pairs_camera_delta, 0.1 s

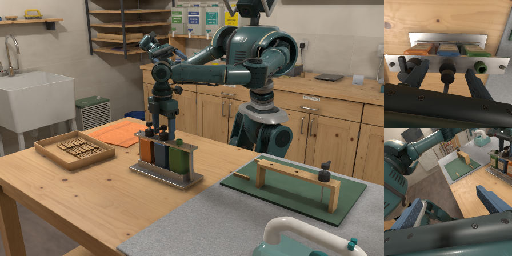R -77 -291 1571, 66 52 -54, -75 42 -51, 110. L -95 17 1204, 1 94 33, 65 25 -72, 74. Base. Camera 565, -1 -94 -33

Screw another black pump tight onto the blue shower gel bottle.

L: position x=+0 y=+0 z=+0 rotation rx=-0.2 ry=-25.6 rz=-9.1 | base forward=+0 left=+0 turn_left=+0.0
